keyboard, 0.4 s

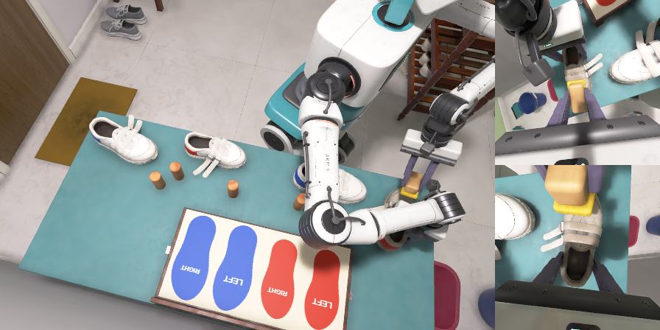R 468 927 201, 0 100 0, 88 0 -47, 68. L 507 837 321, 8 92 -37, -85 25 46, 33. Base. Camera 961, 3 91 41, 100 -3 0

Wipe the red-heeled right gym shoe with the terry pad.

R> f1 x10 L> a13 f37 s15 k1 l3 x33
